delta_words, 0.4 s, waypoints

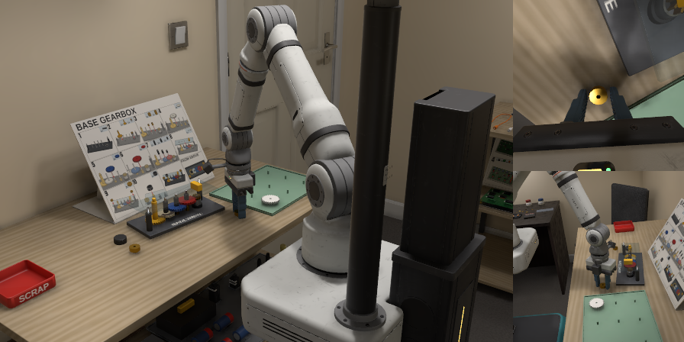R -52 736 1520, 1 100 0, -36 0 93, 35. Base. Camera 1511, 0 37 93, 100 0 0

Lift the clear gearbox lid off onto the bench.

R left 39 up 73 away 9 cw 21 close 7 B500500500
